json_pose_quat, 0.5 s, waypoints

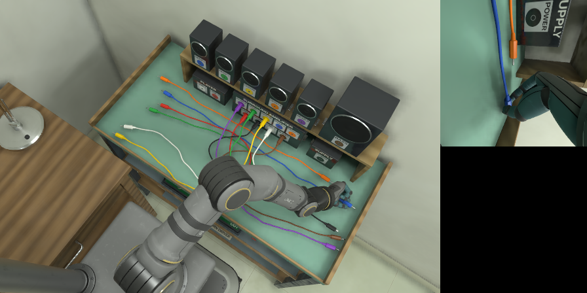R 533 -318 11, 6 -69 -72, 100 4 5, 2, tips 12 28 104, 13 49 105, 6 36 58. Base. Camera 111 -148 1062, 32 21 -92, 56 -83 0
{"arm": {"position": [0.533, -0.318, 0.011], "rotation": [0.286, 0.649, 0.661, -0.244], "gripper": 0.002, "thumb": [0.012, 0.028, 0.104], "index": [0.013, 0.049, 0.105], "middle": [0.006, 0.036, 0.058]}, "base": [0.000, 0.000, 0.000]}

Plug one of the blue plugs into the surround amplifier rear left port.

{"arm": {"position": [0.511, -0.290, 0.042], "rotation": [0.308, 0.569, 0.733, -0.209], "gripper": 0.000, "thumb": [0.013, 0.033, 0.103], "index": [0.014, 0.044, 0.104], "middle": [0.006, 0.036, 0.056]}}
